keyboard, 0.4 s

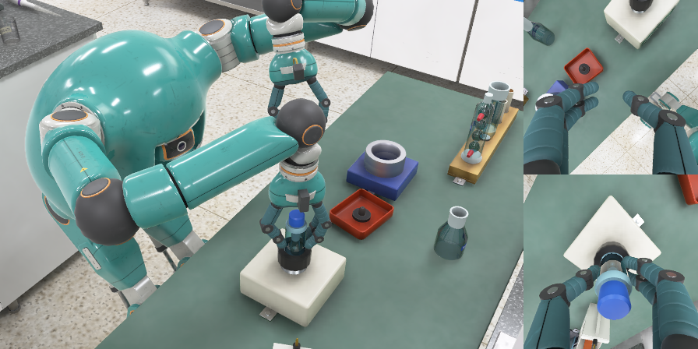R 58 704 710, 0 100 0, 98 0 21, 28, tips 0 -22 146, 12 24 147, -12 23 146. L 81 631 943, 19 92 -34, -98 16 -10, 32, tips 0 25 146, 12 -24 146, -12 -24 146. Camera 1675, 0 62 78, 100 0 0

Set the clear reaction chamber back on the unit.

R> f5 x15
